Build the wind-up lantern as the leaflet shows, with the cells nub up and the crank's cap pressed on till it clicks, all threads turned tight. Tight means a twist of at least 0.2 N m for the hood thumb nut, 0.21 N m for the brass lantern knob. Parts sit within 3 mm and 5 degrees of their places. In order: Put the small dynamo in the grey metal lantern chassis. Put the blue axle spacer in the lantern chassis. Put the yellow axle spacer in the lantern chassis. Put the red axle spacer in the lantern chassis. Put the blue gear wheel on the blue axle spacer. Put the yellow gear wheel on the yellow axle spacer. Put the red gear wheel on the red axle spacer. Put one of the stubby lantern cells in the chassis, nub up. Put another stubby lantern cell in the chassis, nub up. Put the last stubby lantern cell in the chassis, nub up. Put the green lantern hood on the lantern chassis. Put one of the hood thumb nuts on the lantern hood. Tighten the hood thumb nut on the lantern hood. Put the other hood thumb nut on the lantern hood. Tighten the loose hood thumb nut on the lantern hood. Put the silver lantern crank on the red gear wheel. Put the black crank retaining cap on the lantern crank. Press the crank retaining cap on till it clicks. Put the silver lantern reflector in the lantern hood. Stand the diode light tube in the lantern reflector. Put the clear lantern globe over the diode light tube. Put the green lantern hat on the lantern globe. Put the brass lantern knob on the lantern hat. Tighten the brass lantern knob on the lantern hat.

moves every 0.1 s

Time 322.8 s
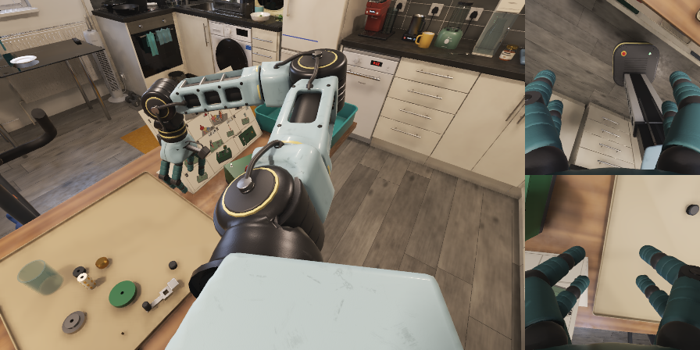C544 R447615362501600500457501410054t518465631i519535631m481535631r481465631e524547350 L423571179500600500512500599112t519566631i519434631m481434631r481566631e453537112 E417544

R429500452499488501500
R429500452499488501500
R429501451500487501500
R430502451500487501500
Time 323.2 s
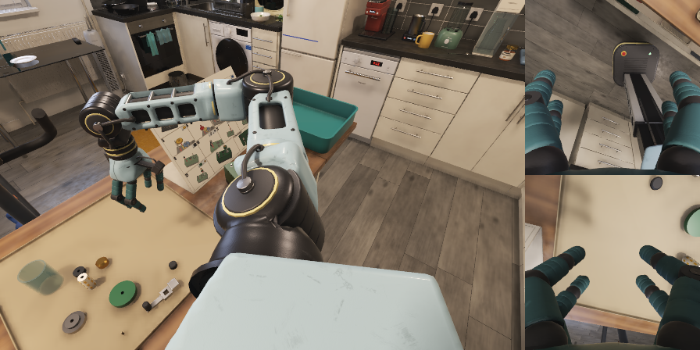C544 R427616349501600500468500405054t518465631i519535631m481535631r481465631e503556354 L423571179500600500512500599112t519566631i519434631m481434631r481566631e453537112 E417544

R430504451500487501500e426526489
R430505451500488501500
R429506452501487501500
R430508452501487501500
